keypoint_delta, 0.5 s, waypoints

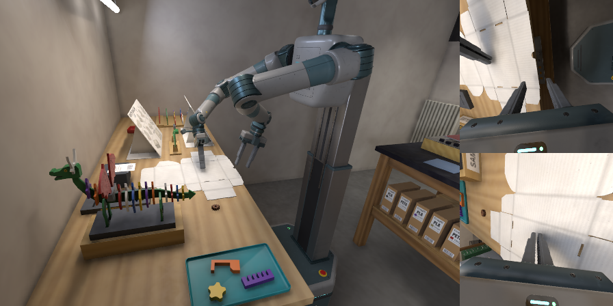R -124 572 1109, 16 83 -54, -24 56 79, 6. L 84 536 1084, -33 94 -10, 90 34 27, 55. Base. Camera 1478, 1 40 91, 100 -4 0

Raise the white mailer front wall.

R527518488497503506499496496 L500500500 B500500500
